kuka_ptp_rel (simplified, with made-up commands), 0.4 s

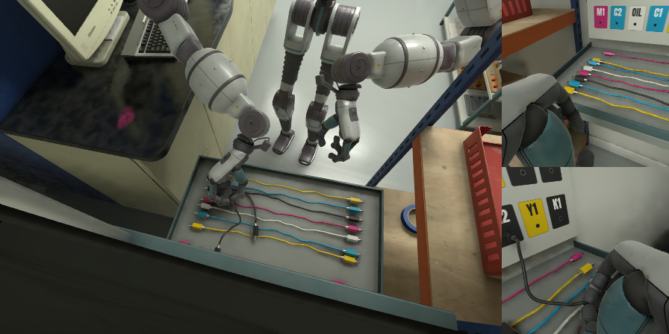R joints 71 20 -99 85 2 -71 151, 779 47 821, 51 38 -77, 70 -71 11, 0, tips 25 48 131, 28 68 133, 9 54 85. L joints 7 45 -35 130 -9 -83 115, 495 239 844, 38 -26 -89, -57 -82 -1, 17, tips 24 -32 133, 25 -84 135, 9 -55 93. Torso joints 554. Base. Camera 947 270 1539, -38 -28 -88, -48 88 -7

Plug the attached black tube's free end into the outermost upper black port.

R: GRIP(16.3)
R: SET_thumb({thumb_x -0.3, thumb_y -8.3, thumb_z 0.8})
R: SET_index({index_x -1.6, index_y 8.8, index_z 1.3})
R: SET_middle({middle_x 0.0, middle_y 0.8, middle_z 5.4})
